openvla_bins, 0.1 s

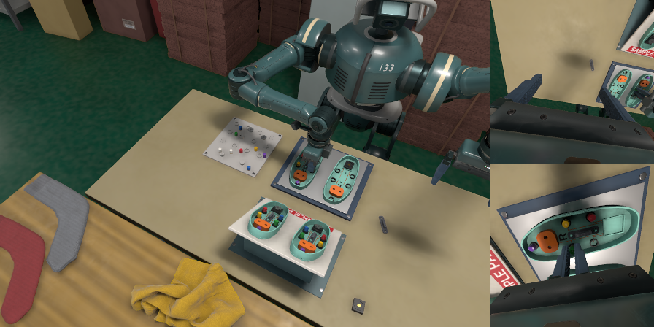R 219 9 1096, 1 63 78, 49 -68 54, 10. L 493 59 756, 1 63 78, -86 -40 33, 110. Base. Camera 897, -1 -63 -77

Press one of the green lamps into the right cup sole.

128 128 129 128 128 128 1 128 128 128 128 128 128 255 128 128 128
